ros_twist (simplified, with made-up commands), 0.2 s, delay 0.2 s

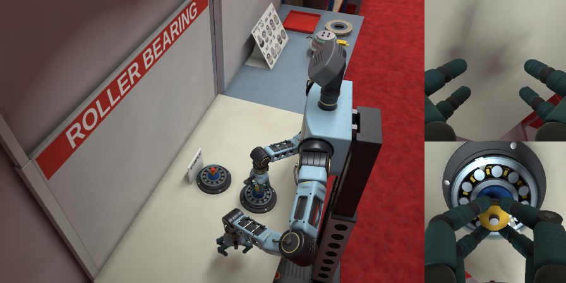R 276 39 78, 0 0 -100, 82 -57 0, 6, tips 20 -11 129, 19 11 130, -19 11 130, -19 -13 130. L 318 367 83, 0 0 -100, -93 -37 0, 59, tips 19 38 120, 19 -38 120, -19 -38 120, -19 38 120. Base. Camera 146 1085 1499, 21 -66 -72, -97 -25 -5

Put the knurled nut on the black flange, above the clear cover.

right_twist: {linear: {x: -0.003, y: 0.004, z: -0.001}, angular: {x: 0.02, y: 0.00, z: -2.03}}
right_gripper: {position: 0.000}
right_thumb: {thumb_x: 0.000, thumb_y: 0.000, thumb_z: 0.000}
right_index: {index_x: 0.000, index_y: 0.000, index_z: 0.000}
right_middle: {middle_x: 0.000, middle_y: 0.000, middle_z: 0.000}
right_ring: {ring_x: 0.000, ring_y: 0.000, ring_z: 0.000}
left_twist: {linear: {x: 0.000, y: 0.000, z: 0.000}, angular: {x: 0.00, y: 0.00, z: 0.00}}
left_gripper: {position: 0.060}
left_thumb: {thumb_x: 0.000, thumb_y: 0.000, thumb_z: 0.000}
left_index: {index_x: 0.000, index_y: 0.000, index_z: 0.000}
left_middle: {middle_x: 0.000, middle_y: 0.000, middle_z: 0.000}
left_ring: {ring_x: 0.000, ring_y: 0.000, ring_z: 0.000}
cmd_vel: {linear: {x: 0.000, y: 0.000}, angular: {z: 0.00}}
